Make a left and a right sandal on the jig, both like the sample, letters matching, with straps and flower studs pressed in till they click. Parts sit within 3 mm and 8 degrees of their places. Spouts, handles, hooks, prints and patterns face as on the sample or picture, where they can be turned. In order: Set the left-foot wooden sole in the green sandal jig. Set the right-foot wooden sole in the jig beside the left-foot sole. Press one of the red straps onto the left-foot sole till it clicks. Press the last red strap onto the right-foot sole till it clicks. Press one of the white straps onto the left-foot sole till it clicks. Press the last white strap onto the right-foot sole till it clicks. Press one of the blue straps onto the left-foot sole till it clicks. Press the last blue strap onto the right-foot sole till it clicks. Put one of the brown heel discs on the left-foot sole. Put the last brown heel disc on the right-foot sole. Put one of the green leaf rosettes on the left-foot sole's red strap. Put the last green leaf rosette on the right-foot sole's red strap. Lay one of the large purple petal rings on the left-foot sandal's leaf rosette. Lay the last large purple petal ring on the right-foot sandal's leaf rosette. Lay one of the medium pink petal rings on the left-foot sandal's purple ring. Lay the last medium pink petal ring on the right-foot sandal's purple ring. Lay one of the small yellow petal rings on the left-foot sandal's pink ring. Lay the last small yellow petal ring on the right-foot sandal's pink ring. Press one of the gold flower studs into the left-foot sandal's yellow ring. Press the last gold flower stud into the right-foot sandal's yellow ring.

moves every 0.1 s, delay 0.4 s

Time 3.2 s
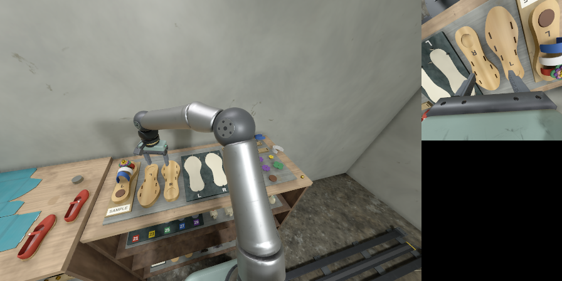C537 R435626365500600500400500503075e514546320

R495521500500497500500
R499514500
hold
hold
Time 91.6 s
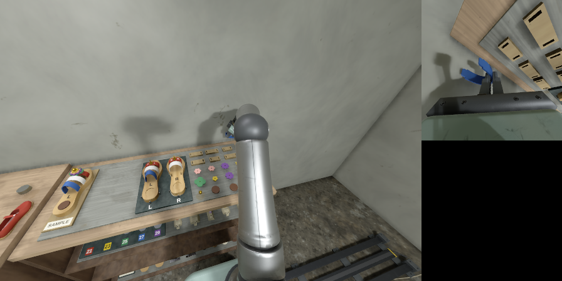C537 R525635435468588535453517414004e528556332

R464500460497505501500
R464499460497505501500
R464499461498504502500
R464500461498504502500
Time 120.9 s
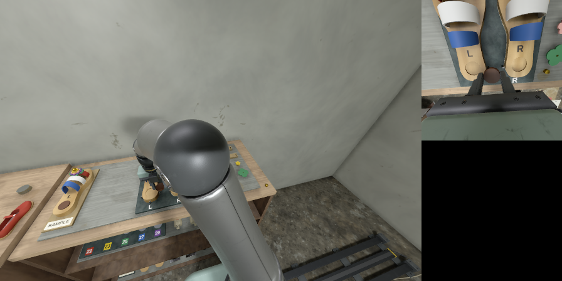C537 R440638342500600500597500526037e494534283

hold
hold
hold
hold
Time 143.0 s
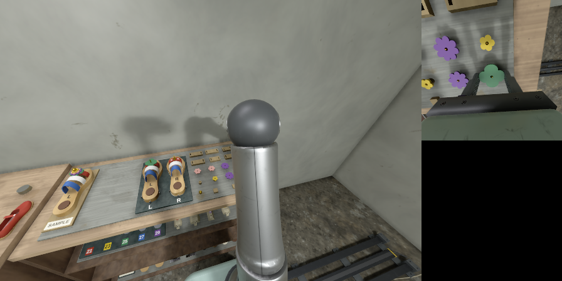C537 R544651374500600500598500520055e520537307

R487459502
R474468503
R461478505
R452488507500499500500e486500497
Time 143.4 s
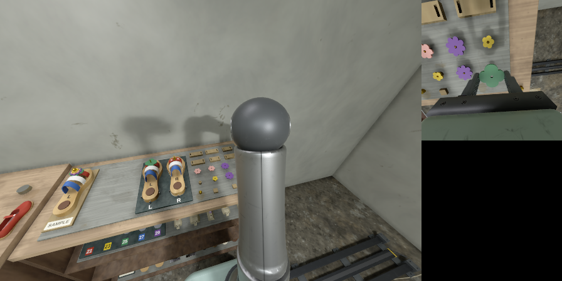C537 R544639374500600500598500520055e521533300

R449496507
R448500507500499500500
R448500507500499500500
R447500507
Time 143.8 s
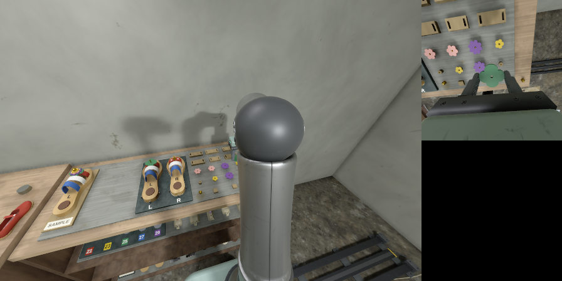C537 R533625375500600500598500520055e520530293

R447501507500499501500
R448500507500498501500
R448500507
R448500507500499500500
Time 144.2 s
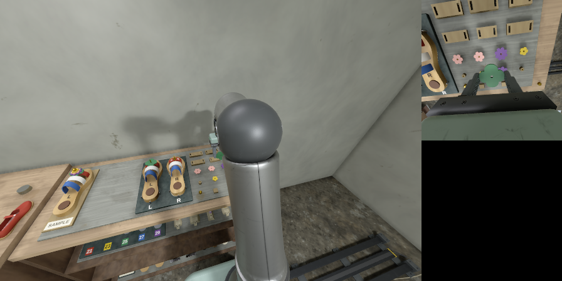C537 R510624378500600500598500522055e513532294

R448501507500499500500
R448501507e474515509
R449502507500499501500
R451505506
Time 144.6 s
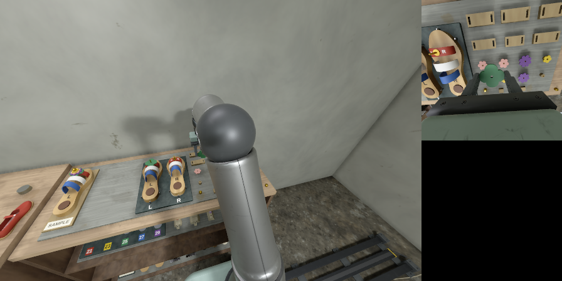C537 R487624381500600500597500524055e505535298

R458509506501499500500
R472511504
R486512502
R496508501
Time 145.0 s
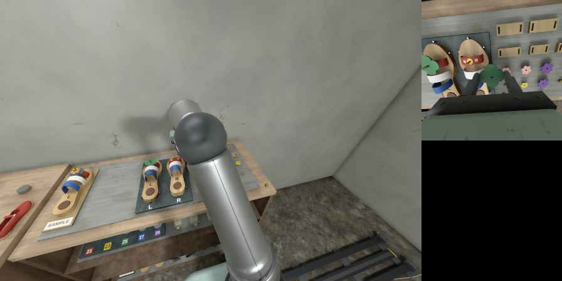C537 R464624384500600500597500525055e494542303

R499503500
hold
hold
R500500500
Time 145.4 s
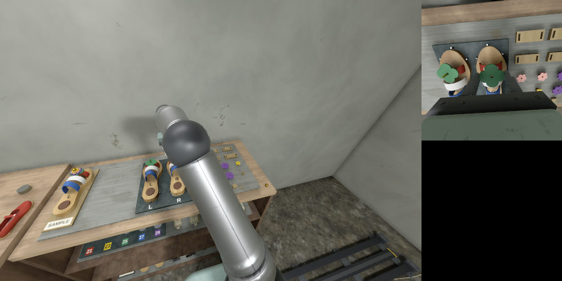C537 R451629386500600501597500526055e487547306

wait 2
R500504500
R500508500
R500511500
R500512500
R500512500500500501500
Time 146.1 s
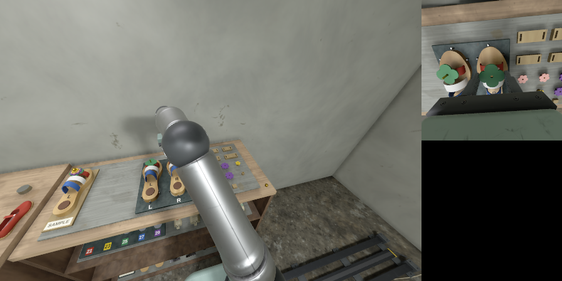C537 R450629386500600501597500526055e487548306

R500511500
R500507500
hold
hold
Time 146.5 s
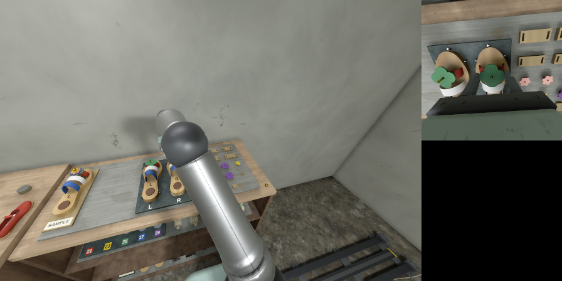C537 R450634386500600501597500526055e486549307

R500500500500500500510
hold
hold
hold
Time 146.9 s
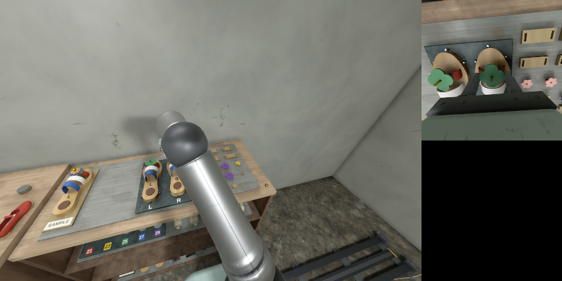C537 R450637386499600500597501526055e486549308

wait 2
R501492500
R504484500
R513478500500502500500
R524477500500503500497
R538483500500505500500
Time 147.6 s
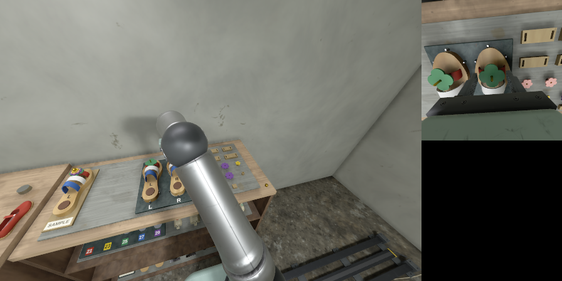C537 R450637386499600500597501526065e486549308

R548493500499506499500
R553501500499507499500
R554505500500507500496
R554506500500507500500e516491496
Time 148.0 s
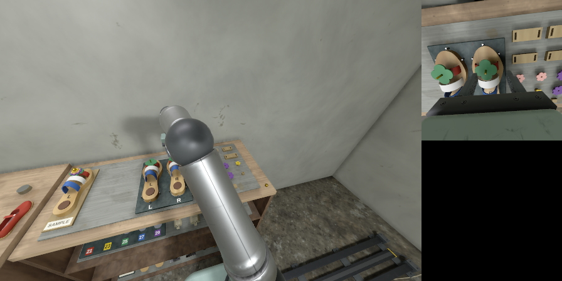C537 R456628386499600501597501523063e490545305

R554506500500508500500
R553506500500507499500
R554507500500507499500
R552511500500507500500
